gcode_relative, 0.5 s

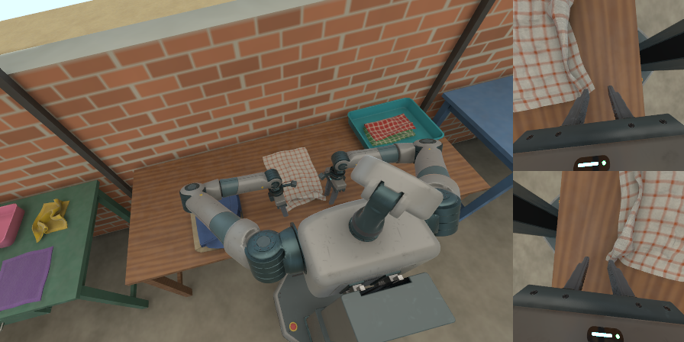R 404 -138 49, -17 14 -98, 98 3 -17, 45. L 402 104 49, -17 -14 -98, -99 2 17, 46. Base. Camera -104 232 1198, 56 -3 -83, -22 -97 -11

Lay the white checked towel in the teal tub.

T1 G91 G1 X27.9 Y0.4 Z40.0 A0.1 B-5.0 C-0.5 S50.5
T2 G91 G1 X28.2 Y0.0 Z40.2 A0.2 B-4.8 C0.7 S50.9
